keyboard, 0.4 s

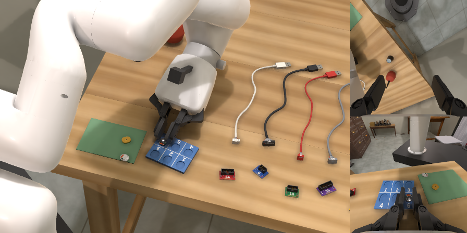R 11 895 728, -41 42 -81, -89 1 45, 14. L -153 710 1009, 0 100 0, -63 0 78, 89. Camera 925, 2 76 65, 100 -3 0

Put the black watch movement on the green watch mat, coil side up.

R> r6 x5
